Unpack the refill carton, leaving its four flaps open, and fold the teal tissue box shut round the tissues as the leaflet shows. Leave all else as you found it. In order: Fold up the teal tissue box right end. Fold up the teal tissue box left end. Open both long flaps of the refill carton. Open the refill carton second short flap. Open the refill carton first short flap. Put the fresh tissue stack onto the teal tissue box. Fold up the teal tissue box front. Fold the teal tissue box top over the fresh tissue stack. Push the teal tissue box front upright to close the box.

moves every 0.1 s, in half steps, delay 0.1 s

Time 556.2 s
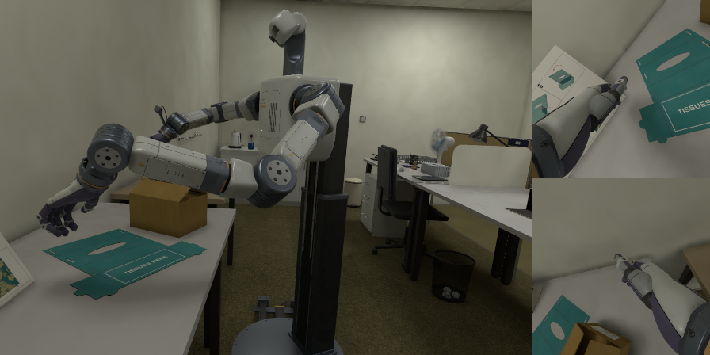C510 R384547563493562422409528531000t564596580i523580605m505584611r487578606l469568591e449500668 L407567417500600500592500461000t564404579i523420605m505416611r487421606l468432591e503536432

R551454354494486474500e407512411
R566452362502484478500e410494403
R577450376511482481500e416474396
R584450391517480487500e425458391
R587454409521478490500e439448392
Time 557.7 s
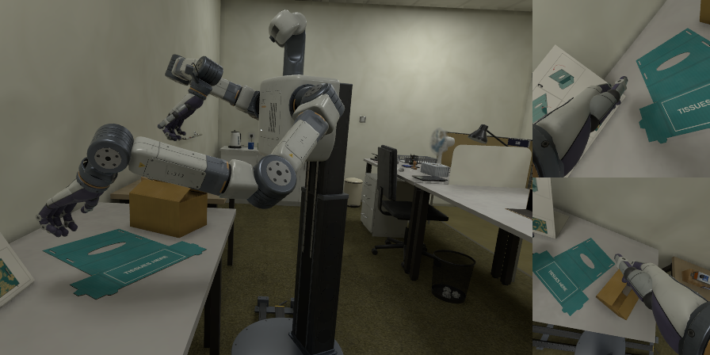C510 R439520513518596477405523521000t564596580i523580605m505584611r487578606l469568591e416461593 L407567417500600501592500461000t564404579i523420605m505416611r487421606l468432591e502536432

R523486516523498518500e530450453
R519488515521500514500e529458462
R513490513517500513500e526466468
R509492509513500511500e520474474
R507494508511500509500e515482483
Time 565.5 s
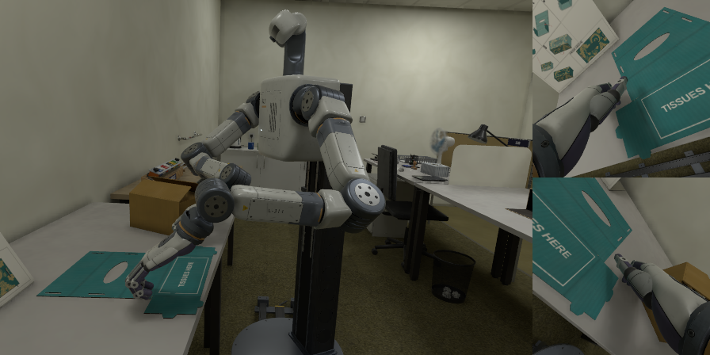C510 R453594490495598519401498484000t564596580i523580605m505585612r487578606l469568591e440542558 L452591409508600499600492505000t564404579i523420605m505416611r487421606l468432591e550547431

R493484513520484502500 L473494540500532478500
R498492506 L473494540500532480500
L482496527499522486500
L493498511
hold
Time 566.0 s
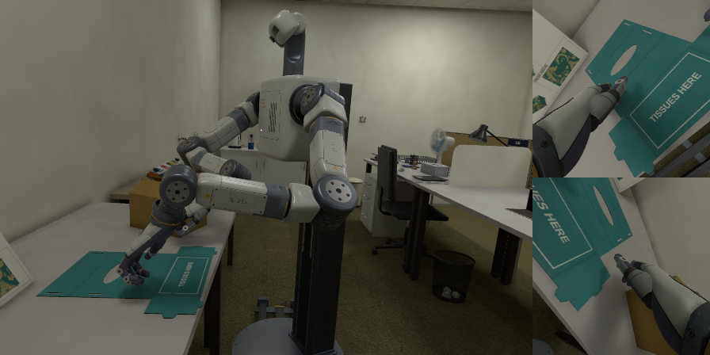C510 R451590493490594533404500472000t564596580i523580605m505585612r487578606l469568591e437537556 L446589418525597494594474478000t564404579i523420605m505416611r487421606l468432591e536546428

hold
R500524500500498500500e515524507 L504518500
R500548500e527546516 L506536502
R500550500e533550517 L504540502
R502536496500500500500e529538512 L502530500500498500500
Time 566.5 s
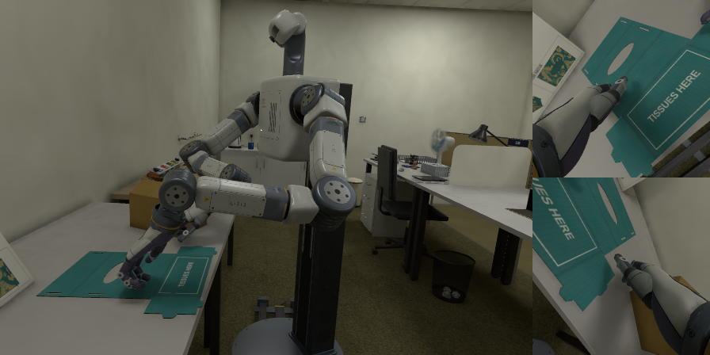C510 R451595493490594533404500471000t564596580i523580605m505585612r487578606l469568591e440542557 L447593419526596494594474478000t564404579i523420605m505416611r487421606l468432591e536547429

R501522488e524524500 L500518500
R500508480e519512490 Lm500499501
R501500484e511504491
R499494490i500501501 Lm501498502
R500486494
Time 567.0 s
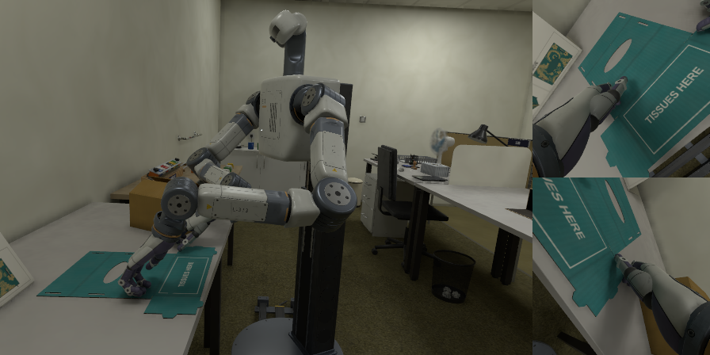C510 R452599491490594533404499471000t564596580i523579605m505584611r487578606l469568591e446548557 L447596419524597494594475479000t564404579i523420605m504417610r487421606l468432591e536548430

R499476492498498498500i501502500
R499466484488498497500i501503500 Lm500497502
R498458474475500494500e479484508 Lm500496502
R499458464469500490500i502503500e479484508
R499464456469498490500i502503500e484490505
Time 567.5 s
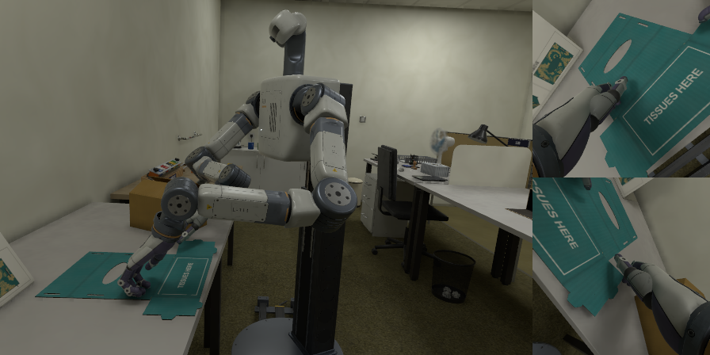C510 R452593488492597525404499471000t564596580i522579605m505584611r487578606l469568591e443546558 L447596418524597494595475479000t564404579i523420605m504417610r487421606l468432591e537548430

R500476452471498490500 Lm501496503
R500488448475496490500
R498502448483486491500i502504502 Lm502496503
R496516452494476494500i502504503
R495528456500468496500i502503504
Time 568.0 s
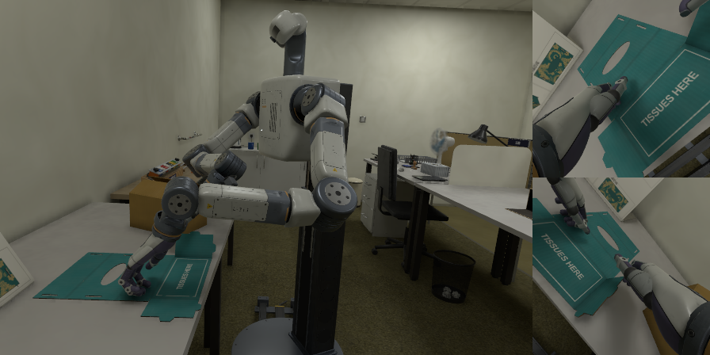C510 R452585476498600501405498468000t564596580i523580602m505584611r487578606l469568591e441544559 L447596419524597493595475479000t564404579i523420605m505416611r487421606l468432591e537548430

R493538462504464496500i501502505
R492548471506464496500i500500506e490492503
R492542469502466498500e492490501
R496538470500478498500i499499501
R500540474500490498500i499499500 Lm500495502
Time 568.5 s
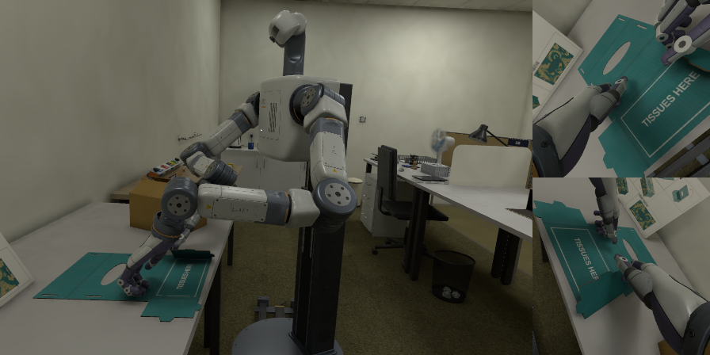C510 R450593466499600500419499441000t564596580i525582607m505584611r487578606l469568591e440542558 L446596418524597494595475479000t564404579i523420605m506417611r487421606l468432591e537548430

R501528484i499499500
Ri499499499 Lm500495502
Ri499499498 Lm500495502
Ri500499498 Lm500495502
Rm501503502
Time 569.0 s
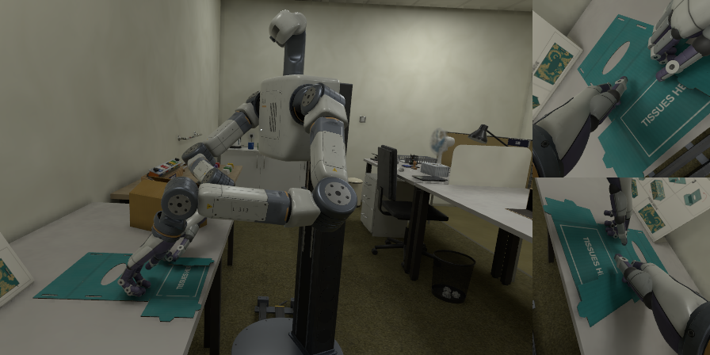C510 R450598462499600500422499438000t564596580i523580605m504582609r487578606l469568591e441543557 L447596419524597493595475479000t564404579i523420605m505416611r487421606l468432591e537548430

hold
Rm501503503
Rm501504503
hold
R500504498m501504504
R502484504502510498500 Lm500494502
R505462510502522498500m501505504
R506446520500530500500
R505446534500534500500m500501500e498494496 Lm500494503
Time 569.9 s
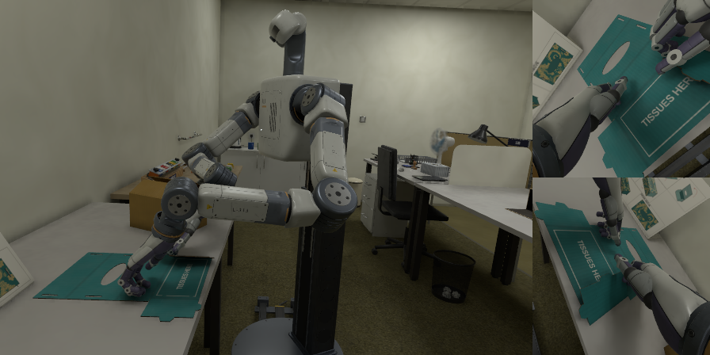C510 R451592464500600500416500446000t564596580i523580605m505587614r487578606l469568591e442543556 L447596419524597494595475479000t564404579i523420605m505416611r487421606l468432591e537548430

R504456546502536500500m500498498e496498502
R504464554502536500500m499497497e488494505
R512454547502532500500e486482497
R518444531502524500500e485470485 Lm500494503
R515460513502514500500e491476485
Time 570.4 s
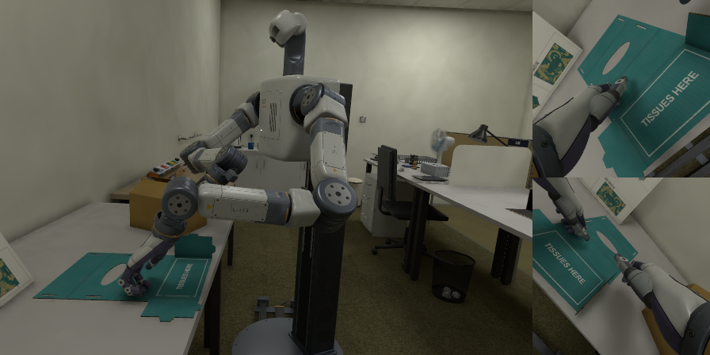C510 R453579476499600500404499474000t564596580i523580605m505585611r487578606l469568591e440541556 L447596419524597494595475479000t564404579i523420605m505416611r487421606l468432591e537548430

hold
R498500500
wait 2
Lm500493503
hold
R498502496
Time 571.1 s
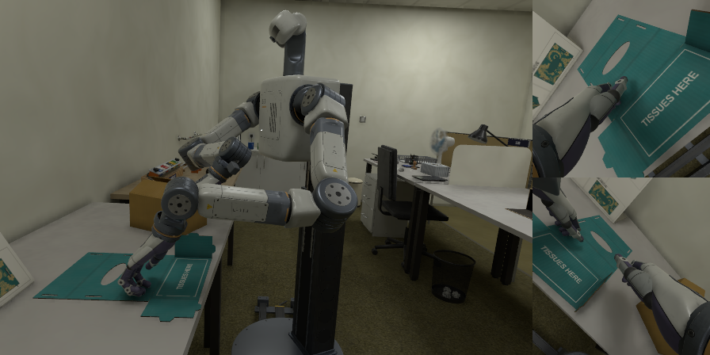C510 R455576477499600501403499478000t564596580i523580605m504585611r487578606l469568591e439538554 L447596419524597494595475479000t564404579i523420605m505416611r487421606l468432591e537548430

hold
hold
hold
R470498476503490488500e478468500 L502490500
R442494454508478475500e459436495 L502470498502500498500
R426490446510474471500e457422489 L504466480503490510500m500498500
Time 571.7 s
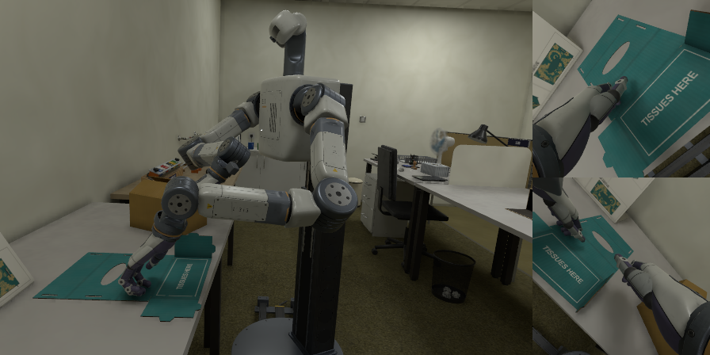C510 R453576475502600502403503475000t564596580i523580605m504585611r487578606l469568591e437536554 L447595419525597494594475479000t564404579i523420605m505413613r487421606l468432591e537547430

R432496447508476471500e469430486 L511476465504478522500m500504498
R453522460506482477500e491466487 L517482457504474528500m500506498
R472556474503488488500e509504491 L517484455500474530500m500504498
R485588489502494494500e520532496 L515490455492476523500m500502499
R492596497e526548502 L515496455483478513500
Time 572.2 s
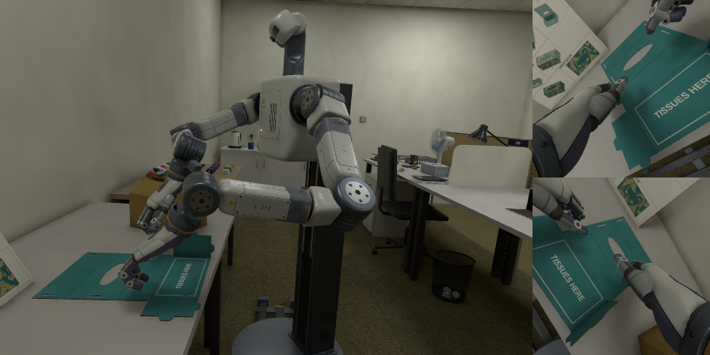C510 R440580464522597512412525459000t564596580i523580605m504585611r487578606l469568591e432524551 L449589410507600499600493495000t564404579i523420605m505415612r487421606l468432591e548546429

R498580500e524544502 L515502455474480504500
R500554500 L515506455466482499500
R500526500 L515508455464482497500e509512513
R502514502 L513514457466484497500
Rm501501502 L506534473478490498500
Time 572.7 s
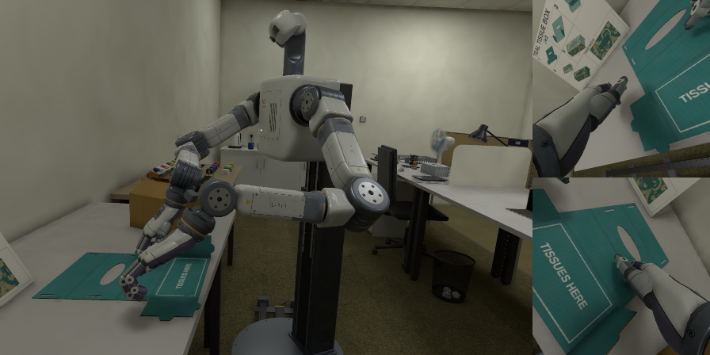C510 R438596463522597511413525458000t564596580i523580605m504583609r487578606l469568591e437532551 L453589397504597475599499514000t564404579i523420605m505416611r487421606l468432591e554547431

Rm501501503 L501550490
R502512502m501502503 L500550500
L500538502
Rm501503504 L499522512
L497508518
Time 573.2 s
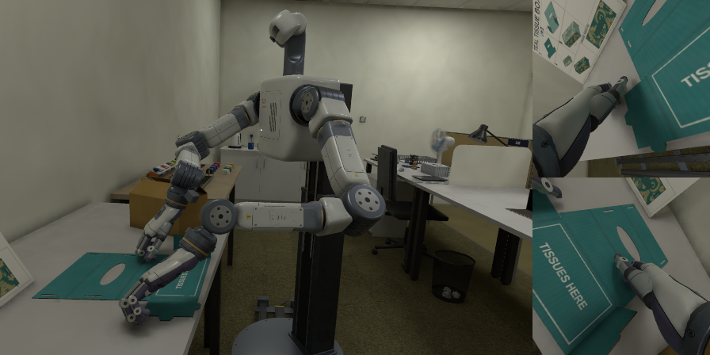C510 R438596463521597511412524458000t564596580i523580605m505582609r487578606l469568591e437532551 L454598394506594466598500518000t564404579i523420605m505416611r487421606l468432591e554551435

Rm501504504 L499498514
L498492506
L498484502
Rm501505504 L498478502502500500500i500500499
L499468512514500503500
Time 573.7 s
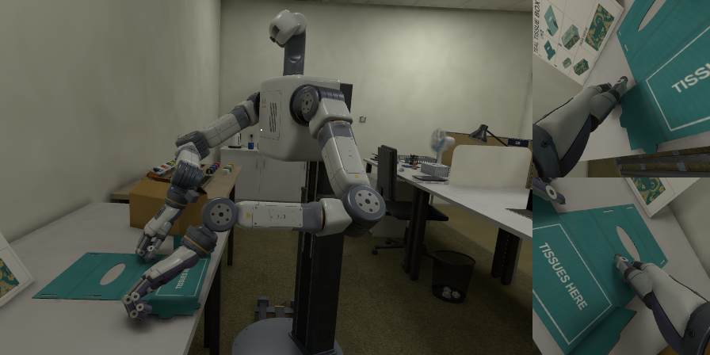C510 R438596463521597511412523458000t564596580i523580605m505582610r487578606l469568591e437532551 L454597397506594466598500518000t564404579i523420605m505416611r487421606l468432591e555552436

L498460524526500504500
Rm501506505 L498460532533500505500
L499468538535500505500
L500480546533500505500
Rm500507504 L498490550526504504500
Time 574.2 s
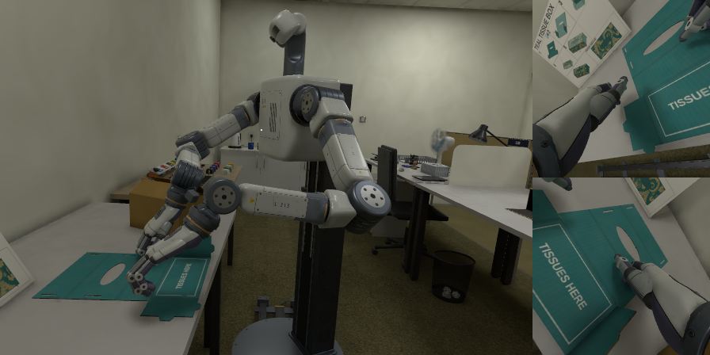C510 R438596463521597511412523458000t564596580i523580605m505583611r487578606l469568591e437532551 L454588405502599487598500519000t564404579i523420604m505416611r487421606l468432591e556549433

L496506552516512503500
L496518550506520500500
Rm501507504 L496528548502526500500
Rm501508504 L497536544502524500500
L499548536500516500500
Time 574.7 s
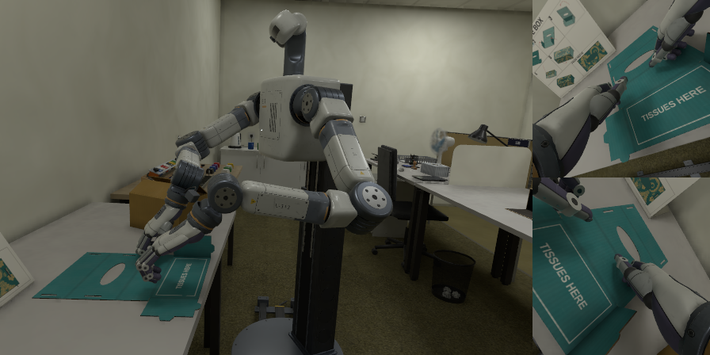C510 R438596463521597511412523458000t564596580i523580605m505583611r487578606l469568591e437532551 L453589419500600500600500505000t564404579i523420604m505416611r487421606l468432591e557550434

L498548526500508500500
L499532514
Rm501508504
L498504498
Rm501509504
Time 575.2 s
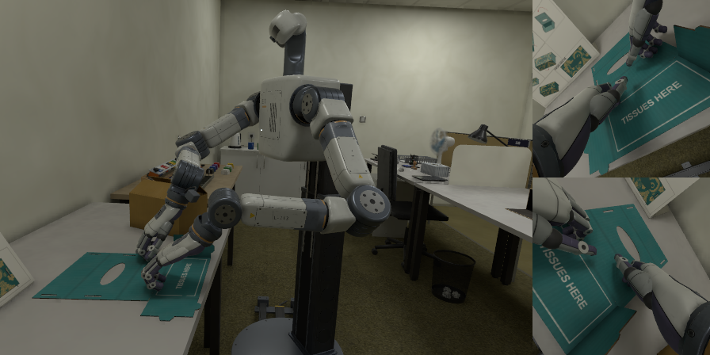C510 R438596463521597511412523458000t564596580i523580605m505583611r487578606l469568591e437532551 L453598426500600500600500498000t564404579i523420604m505416611r487421606l468432591e558552437

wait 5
Rm501509505 L498498496
L497474486500506500500
L498450472500514500500
L497444458500518500500
Rm501509504 L496452448502518498500
